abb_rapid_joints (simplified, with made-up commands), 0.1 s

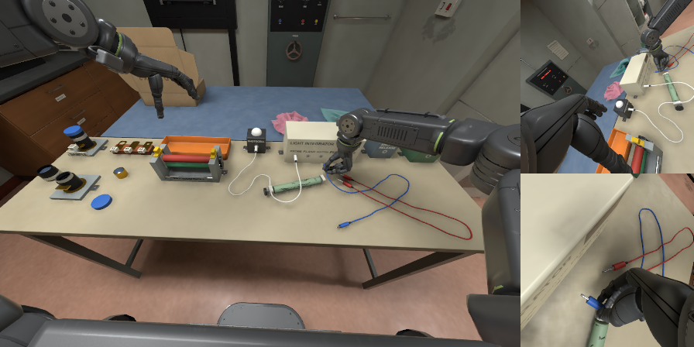R joints 99 39 -117 77 102 -75 131, 579 -230 49, 3 57 -82, -13 -81 -57, 5, tips 12 28 105, 21 46 106, 5 46 106, -9 35 47, -18 35 43. L joints -38 123 54 102 120 -52 -1, 525 216 317, 4 -8 -100, -78 61 -8, 81, tips 13 10 103, 18 -89 104, 3 -90 105, -11 -90 102, -24 -88 86. Torso joints 714. Base. Camera 132 3 521, 66 3 -75, 4 -100 0
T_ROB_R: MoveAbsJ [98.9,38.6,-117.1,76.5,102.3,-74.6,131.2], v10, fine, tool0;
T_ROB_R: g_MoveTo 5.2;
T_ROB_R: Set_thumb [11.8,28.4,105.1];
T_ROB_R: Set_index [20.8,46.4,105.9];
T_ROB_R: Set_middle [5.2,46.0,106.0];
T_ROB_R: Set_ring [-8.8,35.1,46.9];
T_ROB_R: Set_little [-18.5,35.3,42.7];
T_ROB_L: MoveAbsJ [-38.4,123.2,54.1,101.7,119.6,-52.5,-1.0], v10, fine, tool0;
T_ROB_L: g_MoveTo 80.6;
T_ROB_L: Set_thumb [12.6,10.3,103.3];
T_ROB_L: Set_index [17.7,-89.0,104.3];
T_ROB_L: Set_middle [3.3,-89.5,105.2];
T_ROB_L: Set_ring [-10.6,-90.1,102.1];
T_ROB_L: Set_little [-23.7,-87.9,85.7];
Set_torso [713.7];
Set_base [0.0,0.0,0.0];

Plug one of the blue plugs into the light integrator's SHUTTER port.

T_ROB_R: MoveAbsJ [97.6,33.3,-118.7,66.2,107.4,-75.7,124.7], v500, fine, tool0;
T_ROB_R: g_MoveTo 0.5;
T_ROB_R: Set_thumb [14.1,46.5,98.9];
T_ROB_R: Set_index [17.7,37.5,102.8];
T_ROB_R: Set_middle [4.5,36.9,101.6];
T_ROB_R: Set_ring [-9.0,35.3,46.8];
T_ROB_R: Set_little [-18.1,35.3,42.6];
T_ROB_L: MoveAbsJ [-38.5,123.2,54.0,101.9,119.5,-52.3,-0.9], v10, fine, tool0;
Set_torso [714.8];
